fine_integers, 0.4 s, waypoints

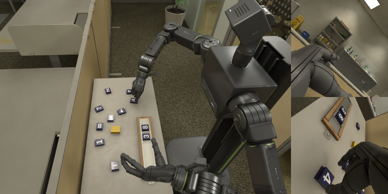R 447 -169 47, 33 -6 -94, 18 98 0, 28, tips 12 12 105, 13 68 105, 5 37 62, -9 34 55, -18 33 50. L 478 311 339, 45 -89 3, -89 -45 -5, 81, tips 13 10 103, 18 -89 104, 3 -89 105, -11 -90 102, -24 -88 86. Base. Camera 510 568 829, -11 -68 -73, -99 11 4
44694,-16949,4708,2540,27925,-424,2801,1232,1154,10475,1252,6753,10518,538,3677,6233,-863,3419,5535,-1826,3267,5026,47784,31088,33887,14990,-9788,15944,8060,1265,1030,10332,1775,-8899,10427,333,-8948,10526,-1057,-9013,10209,-2362,-8787,8575,0,0,0

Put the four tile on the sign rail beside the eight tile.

45657,-16972,2108,2576,27901,-349,2797,1237,1291,10475,1253,6602,10518,540,3713,6155,-868,3428,5481,-1802,3262,5032,47796,31169,33856,14987,-9795,15952,8060,1264,1029,10332,1775,-8898,10428,333,-8947,10526,-1057,-9014,10208,-2362,-8786,8575,11,-8,-3
